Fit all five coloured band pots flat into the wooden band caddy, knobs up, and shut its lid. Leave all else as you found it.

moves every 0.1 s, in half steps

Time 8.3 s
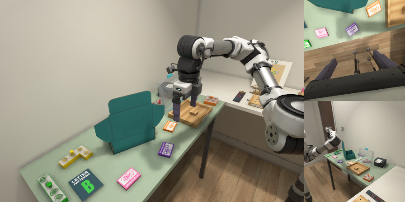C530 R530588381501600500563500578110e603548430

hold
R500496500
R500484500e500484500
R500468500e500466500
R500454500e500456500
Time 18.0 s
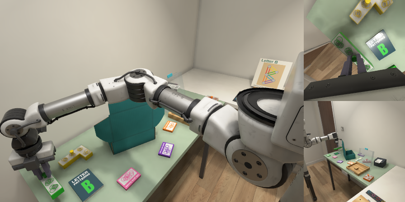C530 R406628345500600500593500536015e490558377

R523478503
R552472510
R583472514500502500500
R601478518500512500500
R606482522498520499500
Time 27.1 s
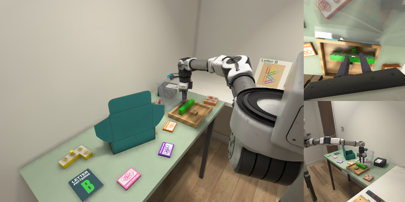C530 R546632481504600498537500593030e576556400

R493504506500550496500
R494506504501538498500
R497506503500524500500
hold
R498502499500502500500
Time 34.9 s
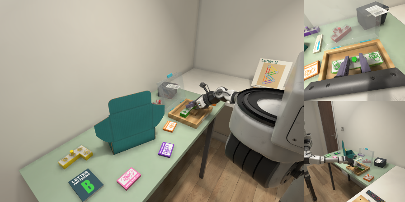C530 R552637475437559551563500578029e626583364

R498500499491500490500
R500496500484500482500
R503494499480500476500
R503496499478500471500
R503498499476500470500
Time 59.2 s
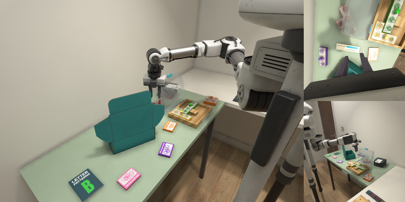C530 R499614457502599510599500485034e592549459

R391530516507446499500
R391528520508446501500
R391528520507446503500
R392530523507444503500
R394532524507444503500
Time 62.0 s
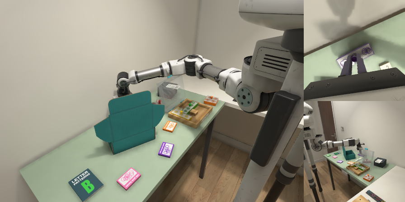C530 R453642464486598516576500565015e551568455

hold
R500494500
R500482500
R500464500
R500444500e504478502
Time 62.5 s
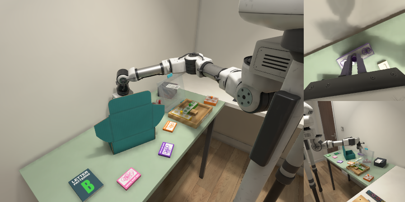C530 R453636464486598516576500566014e551566455

R500442500
R500456500
R500476500
R500492500
R500498500
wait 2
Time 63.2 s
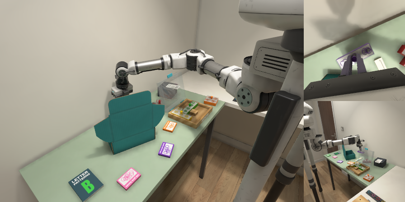C530 R453628464486598516576500566014e552561455

R504486500
R516472498
R543460492
R570456485500502500500
R589458480
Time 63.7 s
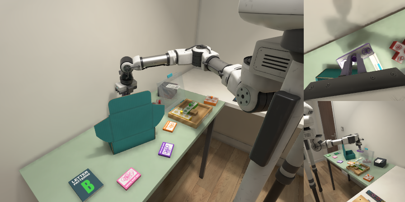C530 R462620462486598516576500565014e561556458

R598464475499502497500
R599470467499504497500
R600474461
R599478453498502499500
R595482447498502499500e587486494
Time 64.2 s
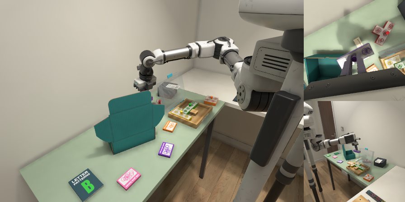C530 R489612453487598517577500564014e586549459

R595488447e583492490
R596494454500502500500
R599500482
R600508515498504499500
R594512545
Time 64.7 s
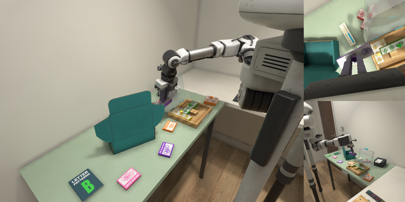C530 R515611447487598517579500562014e612547454

R586514563
R581514574501502498500
R578514577e573520462
R574518580501504498500
R572520581
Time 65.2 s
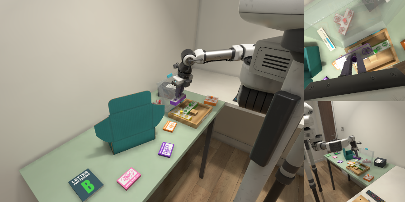C530 R537615467488598517580500560014e634552444

R567524581
R563532575500502500500
R544544554
R525554533
R510548513
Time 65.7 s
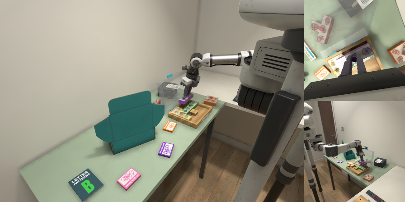C530 R550626484488598517581500559014e641559439

R503534503
R500518500
R498506499
R498502499
hold
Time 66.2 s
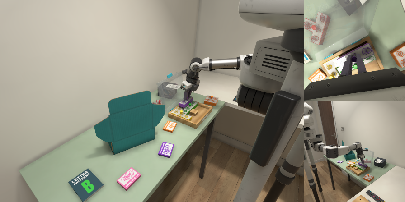C530 R551631484488598517581500559014e641561440

hold
hold
R498502504
R497502507
R497504507
R498504504
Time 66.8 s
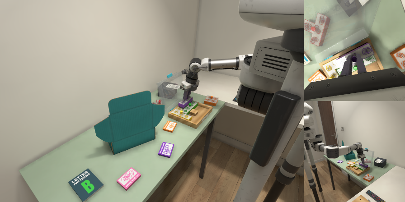C530 R550632486488598517581500559014e640561440

R499508502
R500512500
R500514500
R500516500
R500520500
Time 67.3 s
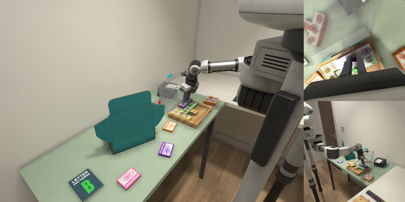C530 R550635486488598517581500559014e640563441

R501522498
R500518500
R502512501e503518497
R502508501e506514496
Re504504502
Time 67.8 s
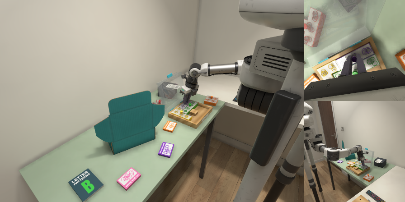C530 R550639486488598517581500559014e640567441

R500502500500500500500
hold
hold
R500502500500500500520
hold
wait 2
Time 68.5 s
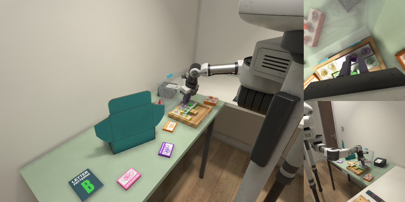C530 R551639486488598517581500559028e640566441

hold
hold
R498494499
R498480499
R499456502500508500500
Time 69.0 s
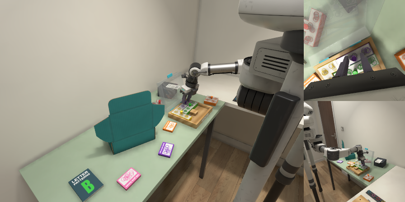C530 R550637486488598517581500559034e640565441

R501430503502522501500
R499414502503538503500
R498406506503548503500
R493404510504554502500
R488406512504556502500
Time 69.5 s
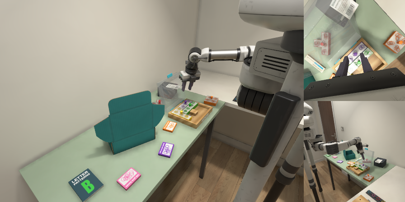C530 R550617487492597522595501532034e638552441

R485408515504556502500
R479410519504554500500
R469416526504554500500
R456424531504556500500
R445438537504556500500
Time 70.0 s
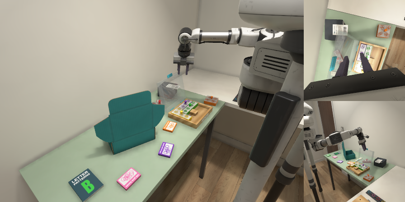C530 R542591493507596527597500475034e624537446

R434456541503554499500
R428474545503554497500
R423492543505554498500
R422512538505554498500
R423532532505556498500
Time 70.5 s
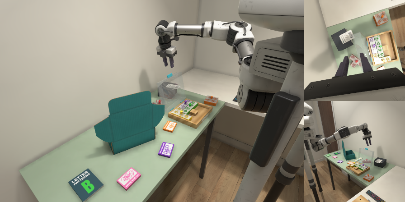C530 R522585503521595522571500430034e593533454

R432552521503556497500
R446572503503554497500
R464586487503554497500
R481590474503554497500
R490590467502554496500
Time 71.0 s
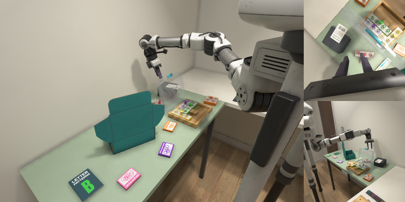C530 R509604503533594510527500404034e572545458

R497590462502554496500
R502590460501548498500
R505588463500536500500
R506572472500522500500
R505548485500510500500
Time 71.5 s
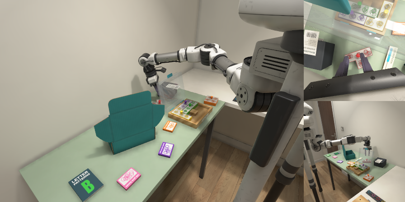C530 R510627493537593496488501401034e570557460

R503528493
R501512498500500500500
R500504500
hold
hold
R500500500
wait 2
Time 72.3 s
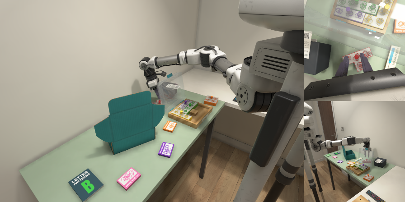C530 R510631492537593496487501401034e570559460

Re498492499
Re491468496
Re482448492
Re477442488
R500500500e473446486
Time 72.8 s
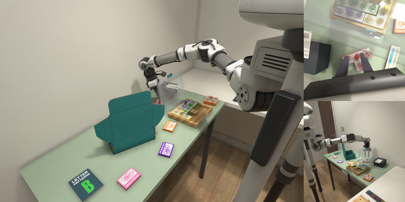C530 R510631492537593496487501401034e567550458

R502500501e474450484
Re469452482
Re465456480
Re469464482
hold
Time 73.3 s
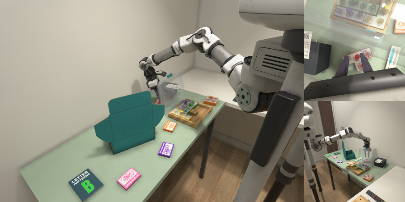C530 R510631492537593496487501401034e559537453

hold
R500500500
hold
hold
R499508497
R498520495498500499500
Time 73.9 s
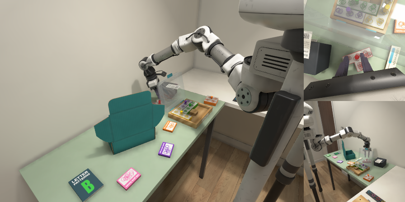C530 R510631492537593496487501401034e559537453

R496536494e500534511
R496546494e507544514
R500540496e508538512
R501526498e505528509
R500512500e503512503
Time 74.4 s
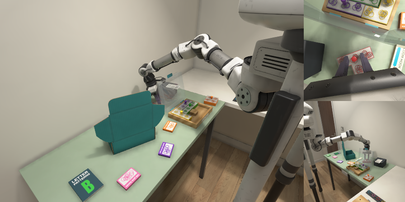C530 R510641491537593495487500401034e559546456

Re501506503
hold
R500500500500500500466
hold
hold
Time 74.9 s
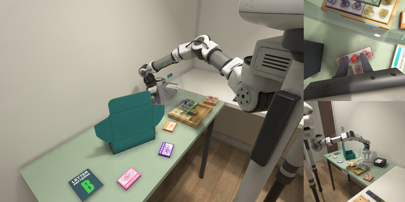C530 R509641491537593495487500401029e560547456

hold
hold
hold
R500498500
R500488500
R500474500e510494502
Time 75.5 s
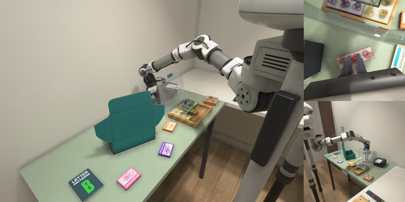C530 R509640491537593495487500401015e560546456

R500454500e522496505
R500440500e526494505
R502448501e519488502
R500466500e507488499
R498484499e501492498
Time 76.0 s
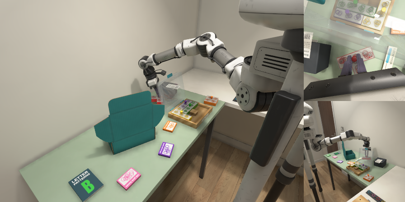C530 R510628491537593495487500401015e565544456

hold
hold
R500500500
R500498500
R496488494500508500500
R487478484500516500500
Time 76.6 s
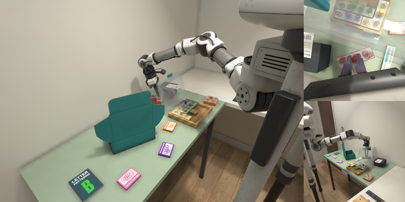C530 R509627490537593494485500401015e565543456

R467470461500530500500
R448466438500544500500
R440468422502552501500
R441474411502554501500
R446476404500554500500
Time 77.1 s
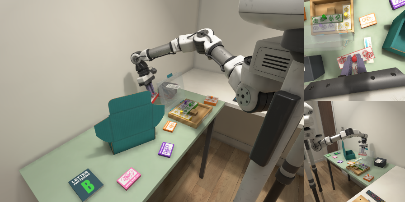C530 R496619473532593481448501415015e560539454

R455476402500552500500
R483474403500534500500e526482500
R515470411e551492509
R553468429497502501500e577494514
R581472448e598500514
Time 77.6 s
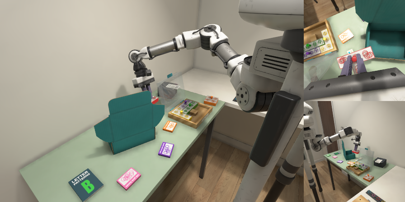C530 R496611449527593474428501430015e569535455

R600476465e607500509
R607482479e613510506
R609488491e615508497
R612494498
R612502503
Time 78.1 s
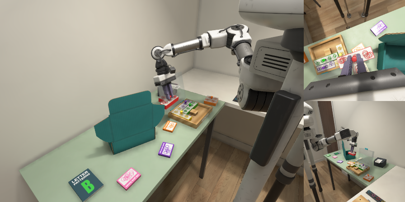C530 R525607444527593474428501431015e598535455

R612508509
R609518515
R606528518
R598542521
R586554522
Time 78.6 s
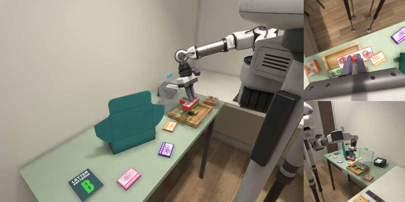C530 R553613448527593473428501431015e624536446

R560568517
R533574510
R511560505
R502538501
R500520500
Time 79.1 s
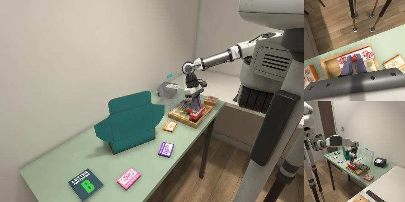C530 R562629450527592473428501431015e629544446

hold
R500502500
hold
R500500500
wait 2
R500502500
R502506501
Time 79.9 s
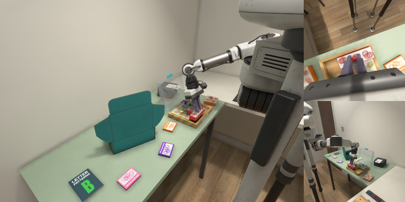C530 R562631450527593473428501431015e629544446

R502508501
R500510500
R498514499
R500518500
R500520500
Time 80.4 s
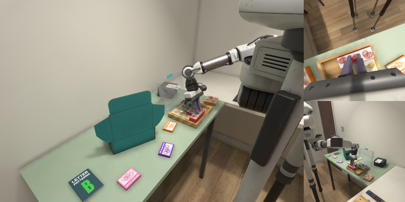C530 R562634450527592473428501431015e629546446

R500522500
R498518499
R499512497
R501506498
hold
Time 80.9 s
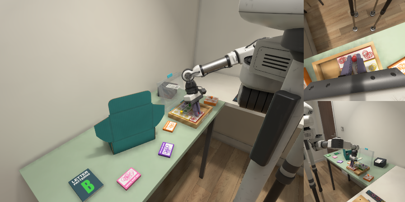C530 R562638450527593473428501431015e628549447

R500502500
hold
hold
R500502500502500501519
hold
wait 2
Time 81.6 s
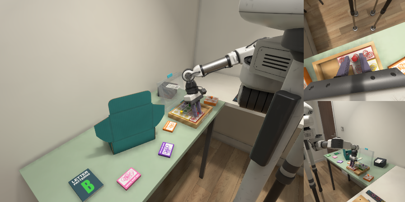C530 R562638451527593474428501431033e628548447

hold
hold
R498494499
R498478499
R504460506502498501500
R513444516503496503500e522472479
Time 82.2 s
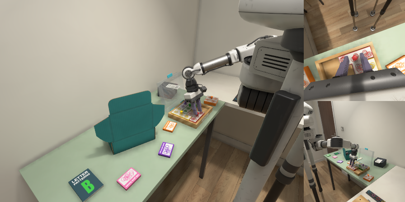C530 R562634451526593475428501430034e629546446

R528448536506494507500e535476469
R546468564509490510500
R559486585512488512500
R565496591512488512500
R568500590511488514500
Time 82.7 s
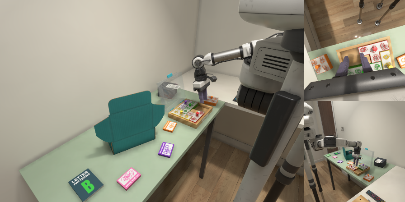C530 R575626468519597485435501424034e640542437

R567500592511488514500
R567500592511488514500
R565500591511488514500
R563506586511488514500
R556516581510488513500
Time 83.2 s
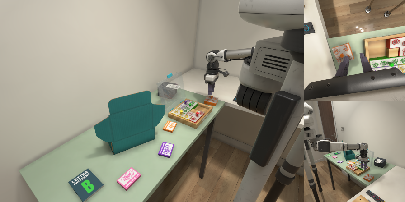C530 R592626493506600496444500417034e649548430

R543524562509490510500
R524528535506494507500
R508522512503496503500
R501512503
R500504500502500501500
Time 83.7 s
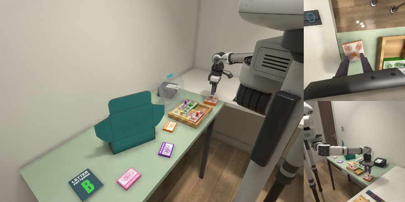C530 R598632502500600500449500414034e650554430

R500502500
hold
hold
R497510501
R497522501
